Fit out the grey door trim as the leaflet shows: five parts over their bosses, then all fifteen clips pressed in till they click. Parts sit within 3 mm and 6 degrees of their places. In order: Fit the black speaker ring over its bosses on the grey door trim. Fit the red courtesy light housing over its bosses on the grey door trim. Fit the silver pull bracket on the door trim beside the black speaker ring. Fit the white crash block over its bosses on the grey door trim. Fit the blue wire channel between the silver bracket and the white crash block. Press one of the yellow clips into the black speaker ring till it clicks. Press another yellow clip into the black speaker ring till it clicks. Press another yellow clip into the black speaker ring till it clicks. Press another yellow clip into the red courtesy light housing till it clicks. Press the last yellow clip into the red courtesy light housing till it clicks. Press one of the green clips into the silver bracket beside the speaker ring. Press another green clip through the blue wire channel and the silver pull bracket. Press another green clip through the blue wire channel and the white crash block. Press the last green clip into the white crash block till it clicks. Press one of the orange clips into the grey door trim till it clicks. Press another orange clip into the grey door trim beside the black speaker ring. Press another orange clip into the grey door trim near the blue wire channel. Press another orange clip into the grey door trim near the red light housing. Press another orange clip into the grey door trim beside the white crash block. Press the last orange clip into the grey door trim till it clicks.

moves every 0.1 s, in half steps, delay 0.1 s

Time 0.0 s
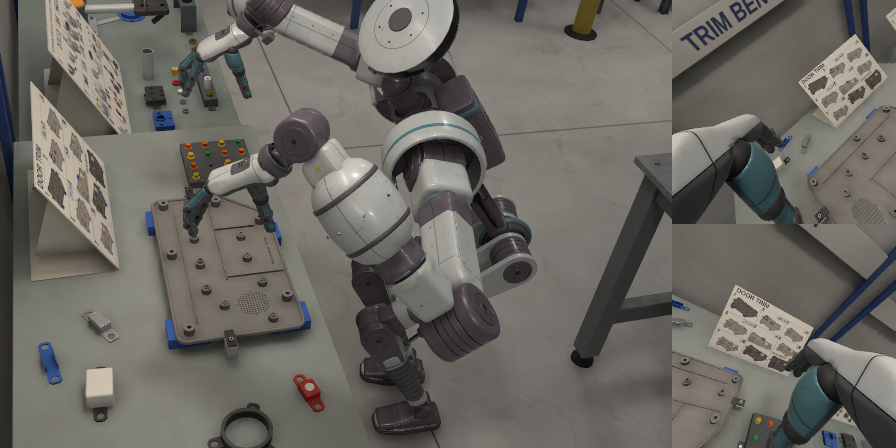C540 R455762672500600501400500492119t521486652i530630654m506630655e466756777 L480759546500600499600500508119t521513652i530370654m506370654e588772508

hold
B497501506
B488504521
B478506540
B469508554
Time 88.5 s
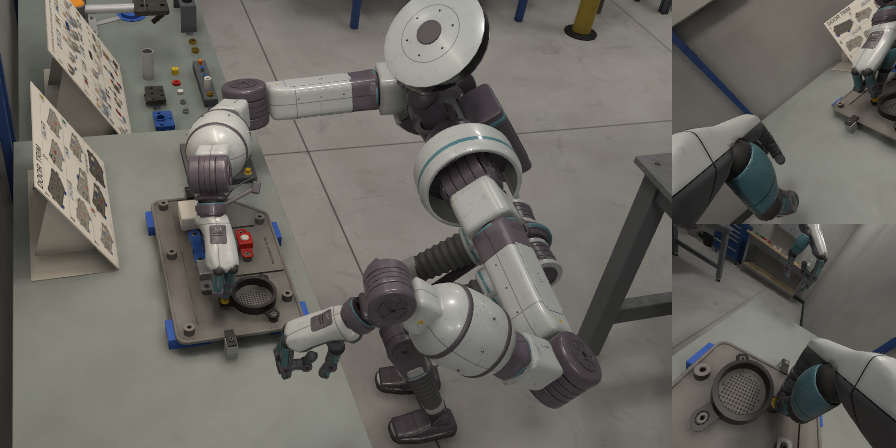C540 R473819564500600500521500402000t521549653i525565655m508554592e471788698 L520794490499600500599501514029t522476653i522407655m509446592e642798507

R500520500t500503499i500498499m500500497
R500526500t500502499i500501500m500501500
R500532500t501509498i501493498
R498532501
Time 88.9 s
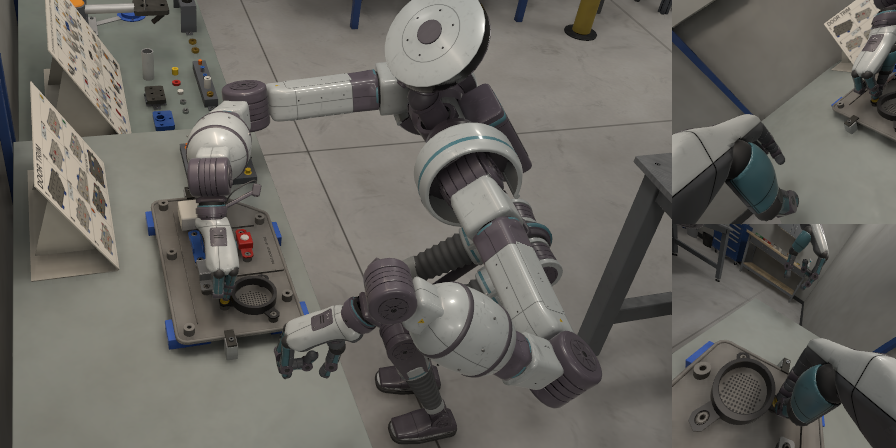C540 R473821564499600500521500402000t521547654i525562654m508554589e471789698 L521793490499600500599501514029t522476653i522407655m509446592e642798507

Rm500500499
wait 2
R498514501t501505499i501497499
R498498501t500500499i500501500m500500501
R498494501t500499500
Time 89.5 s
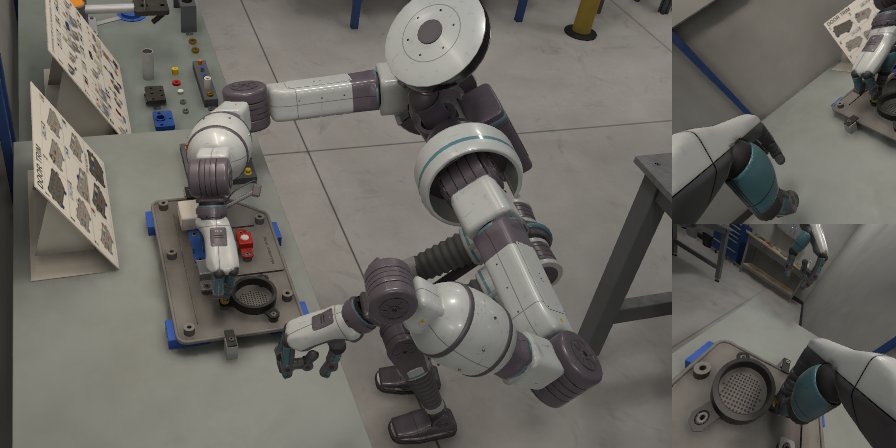C540 R473821564499600499521500402000t521547654i525563654m508554588e471790698 L521793490499600500599501514029t522476653i522407655m509446592e642798507

R501492502t500499500
R501492502t500498500i498509502m500500502
Rt501498499i499508501
Rt500496499i498511501m500500502
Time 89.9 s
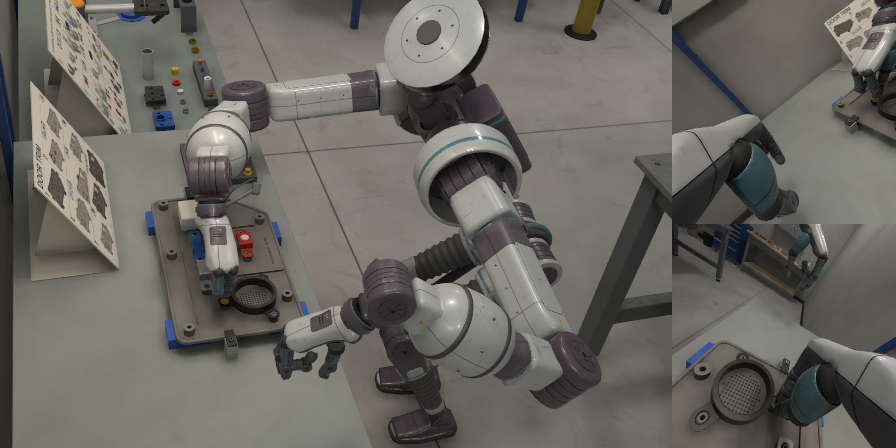C540 R473820564500600500521500402000t521544654i525562654m508554590e471789698 L520794490499600500599501514029t522476653i522407655m509446592e642798507

Rt500493499i498512500m500500502
Rt500493500i499511500
Rt500496500i499507499
Rt501500500i500503500m500500501
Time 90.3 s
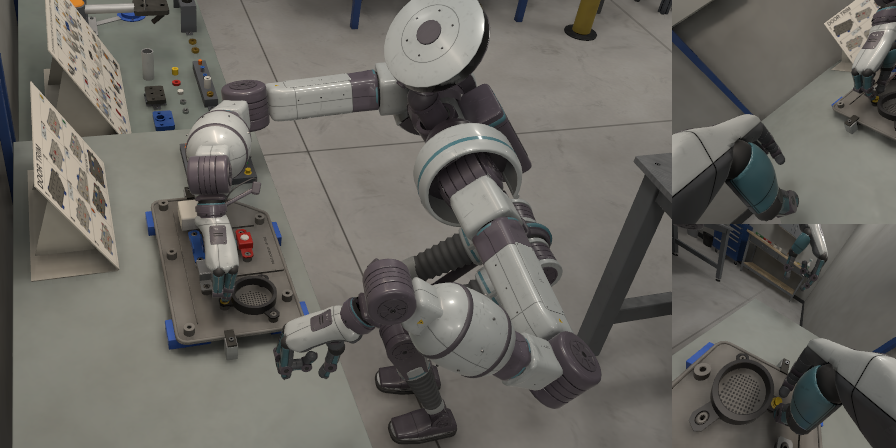C540 R473819564500600500521500402007t521538653i524575655m508554592e471789698 L520794490499600500599501514029t522476653i522407655m509446592e642798507

hold
R500506497t500501500i500501500e500496503
R500514497t500499500
R500518497t500499500
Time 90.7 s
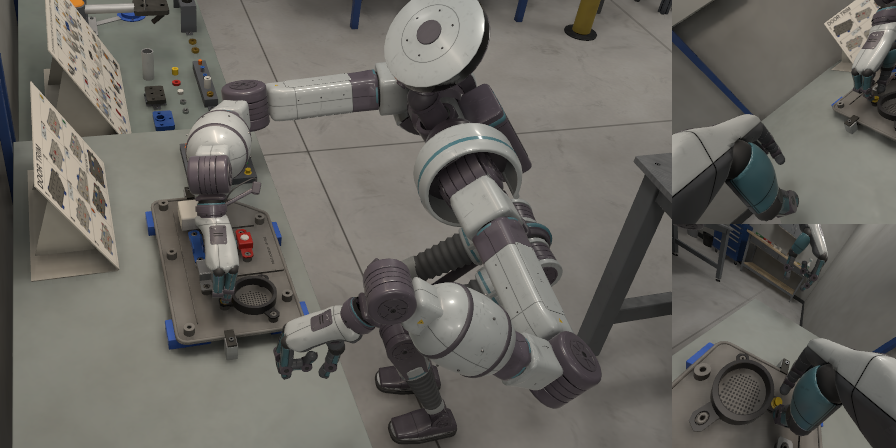C540 R473820564500600500521500402008t522538653i524578655m508554593e471788698 L520794490499600500599501514029t522476653i522407655m509446592e642798507

R500518500
R500510500
hold
hold
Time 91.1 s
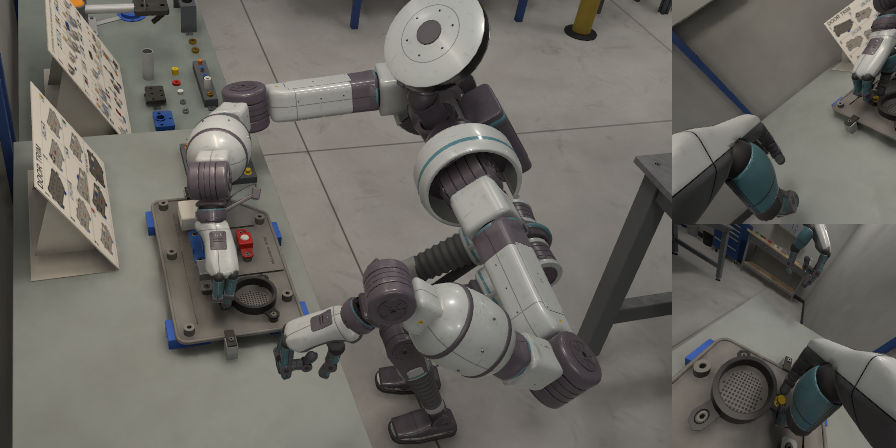C540 R473823563500600500521500402009t521537653i524578655m508554593e471790698 L520794490499600500599501514029t522476653i522407655m509446592e642798507

Rt500502500i500499500
Rt500505500i500496500
Ri500496500
Rt500504500i501495500
Rt500504500i501495500
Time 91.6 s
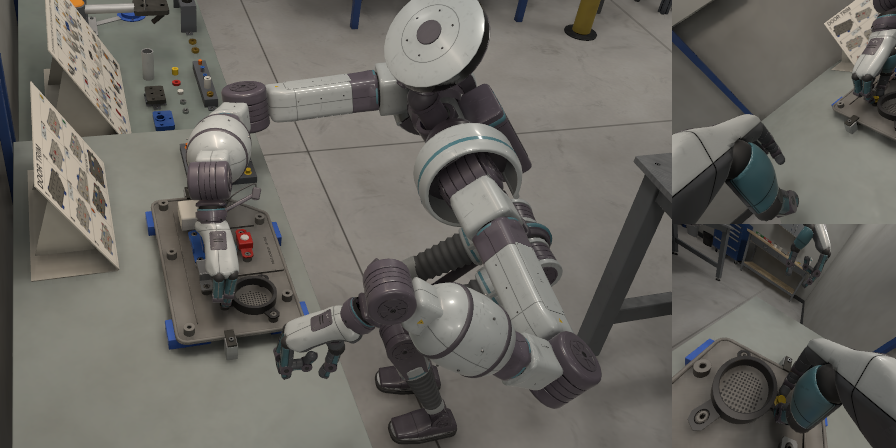C540 R473823563500600500521500402003t522541653i524575655m508554593e471790698 L520794490499600500599501514029t522476653i522407655m509446592e642798507

Rt500500499i500499500
Rt501508497i501492497m500500498
Rt501516495i502484494m500499496
Rt502521493i504479492
Rm500500496
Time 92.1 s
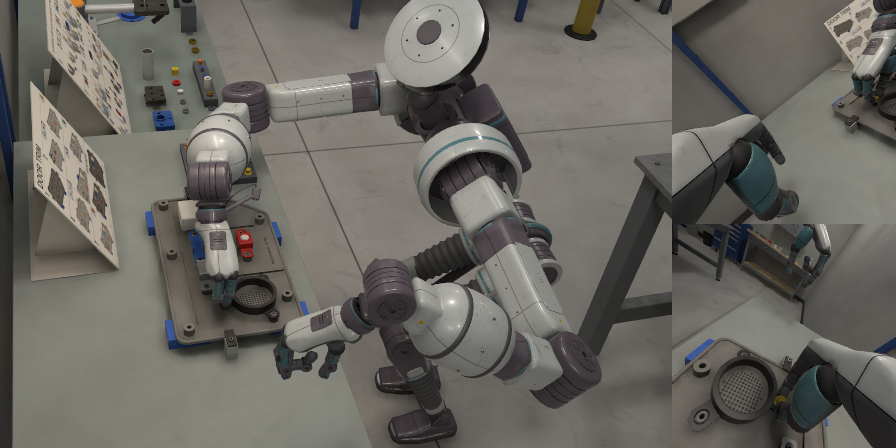C540 R473823563500600500521500402000t522543652i524572655m509554590e471790698 L520794490499600500599501514029t522476653i522407655m509446592e642798507

Rt502520493m500500496
Ri503479492m500500496
Rm500500496
R500494500
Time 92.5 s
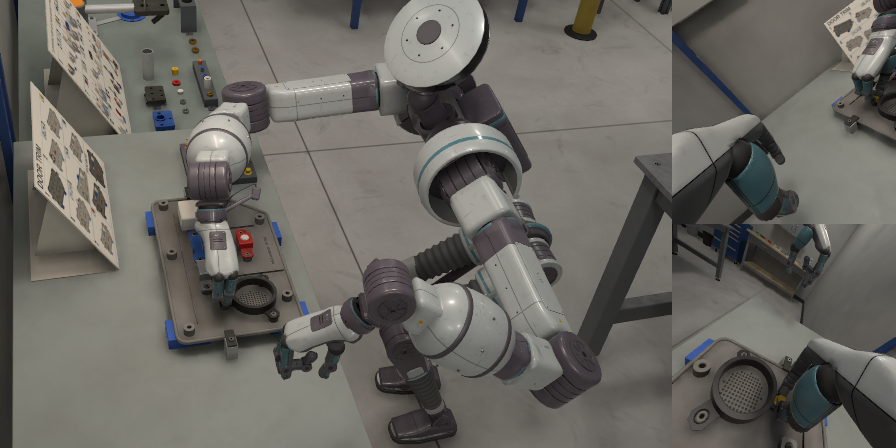C540 R473823563500600500521500402000t522544652i525572655m509554585e471790698 L520794490499600500599501514029t522476653i522407655m509446592e642798507

R500490500m500500496
hold
Rm500501497
hold
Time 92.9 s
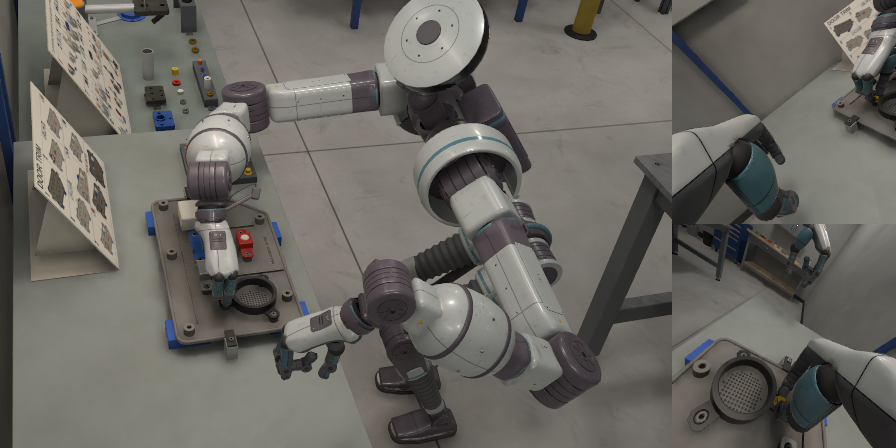C540 R473823563500600501521501402000t522543653i525572655m509554581e471790698 L520794490499600500599501514029t522476653i522407655m509446592e642798507

hold
Rt501510497i501489496
R501494502t499500500i500499500m500499501
Rt500499500i500501500
hold
R500496500t500499500i500501500
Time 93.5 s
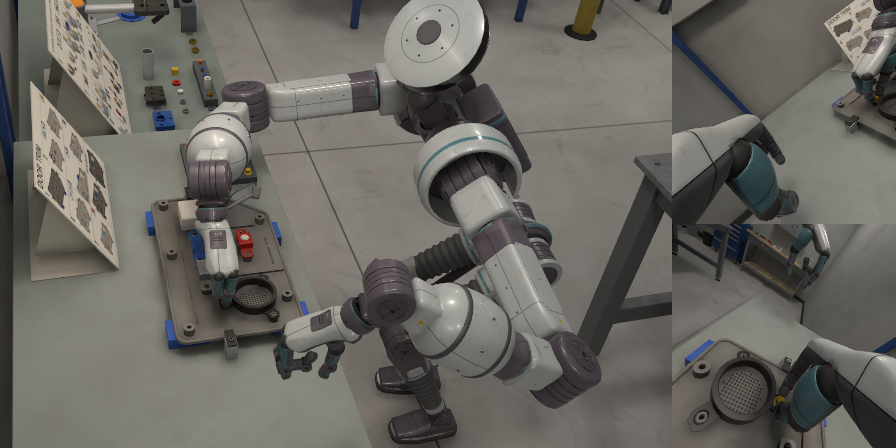C540 R473822563499600500521500402001t521542653i525574655m509554581e471789698 L520794490499600500599501514029t522476653i522407655m509446592e642798507

R500492500t500498500i500501500
R500482500t500495500i499505500
R500470500t500493500i499507500m500501504
R500452503500502500500i499506500m500500505
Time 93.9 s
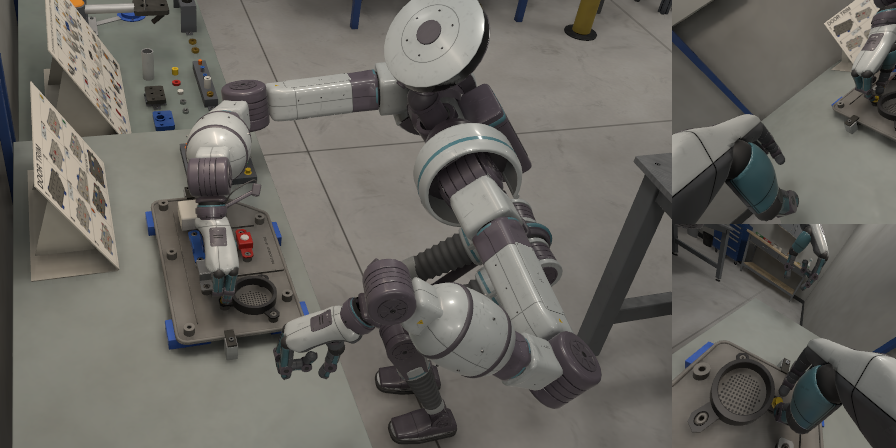C540 R473820563500600500521500402004t521540653i525576655m509554581e471788698 L520794490499600500599501514029t522476653i522407655m509446592e642798507

R499440513500506500500e494462509
R499444546500514500500i499501500m500498505e488466548
R500460582500520500500m500498505e484474583
R498480606500522500500t500499501m500499504e485486608
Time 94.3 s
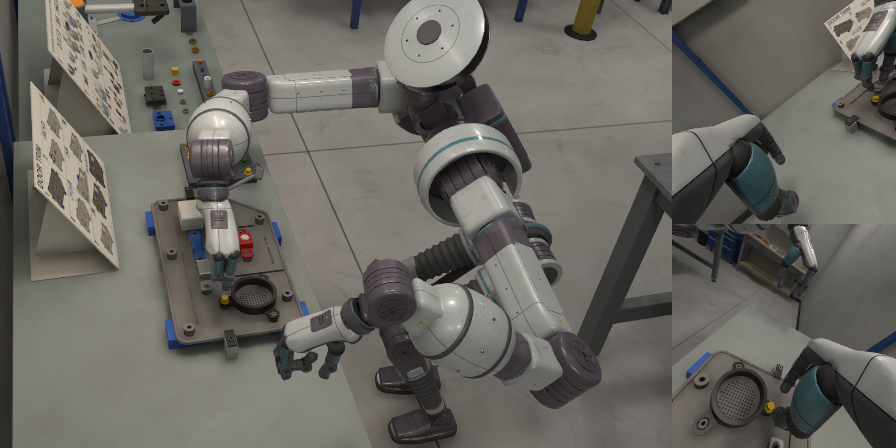C540 R474809567499600500516500401012t521535653i524582655m509553587e470782701 L520794490499600500599501514029t522476653i522407655m509446592e642798507

R499490613502522499500m500501502
R498498616502524499500m500501502
R500502614502524499500m500501502
R500502614502524499500m500501502e508498616
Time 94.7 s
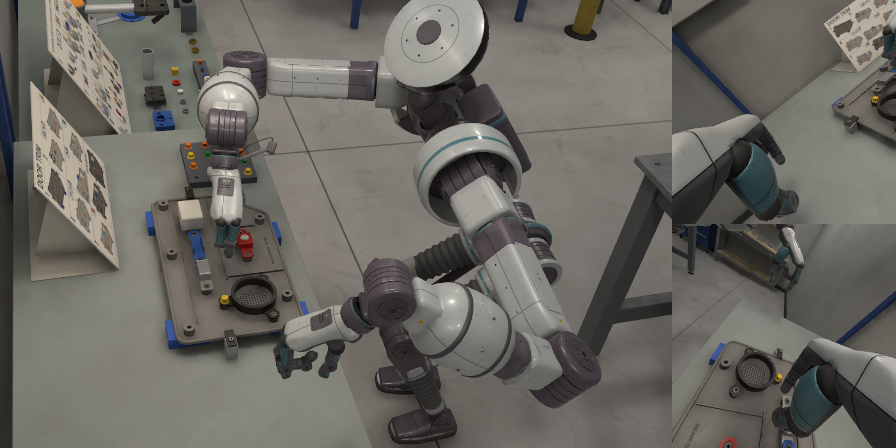C540 R473806589499600500500500400013t521534654i523582655m509553591e467781725 L520794490499600500599501514029t522476653i522407655m509446592e642798507

R499500613502524499500e514494617
R497498614502524499500m500501501e520494615
R500500614502522499500e526498613
R500500614502522499500e531498614
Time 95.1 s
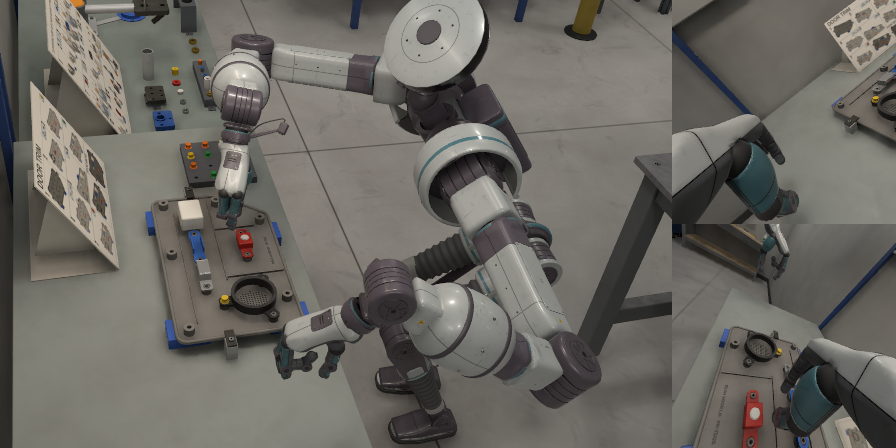C540 R473806613499600500482500402014t521534654i523582655m509554593e470780749 L520794490499600500599501514029t522476653i522407655m509446592e642798507

R500500614502524499500e537496607
R499500613502524499500e542496608
R499500613502524499500e548496606
R500502614502522499500e557494607
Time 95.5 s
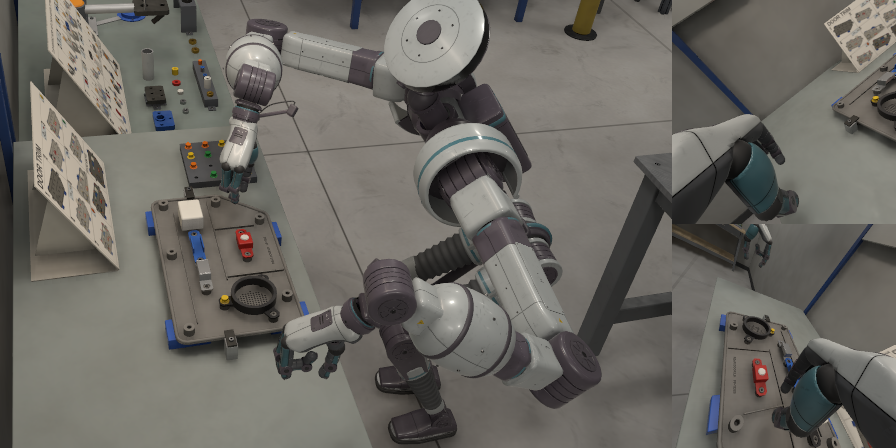C540 R473806636499600500466499406014t521534654i523582655m509554593e478780772 L520794490499600500599501514029t522476653i522407655m509446592e642798507

R500500614502522499500
R499500613502524499500
R499502613503524498500
R499508613503524498500e581494600
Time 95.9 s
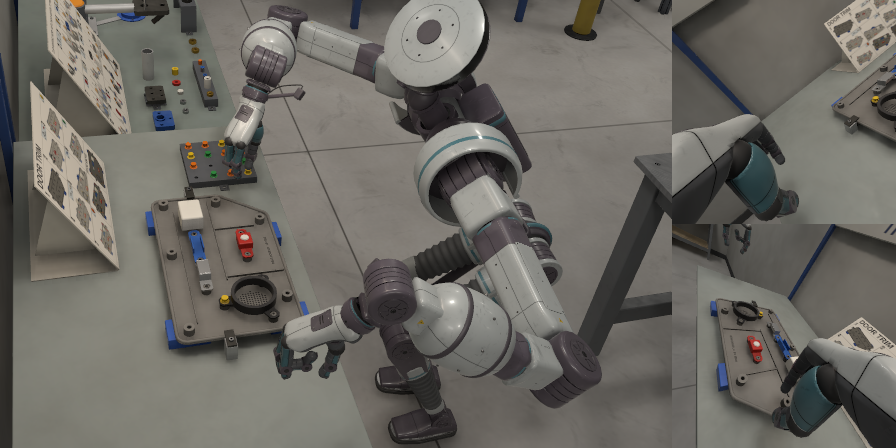C540 R474806659499600499451499413014t521534654i523582655m509554593e491780794 L520794490499600500599501514029t522476653i522407655m509446592e642798507

R497516611502524499500e588494592
R499532603503522500500e587504585
R499548590503522500500e581510570
R500560564502518499500e565512551
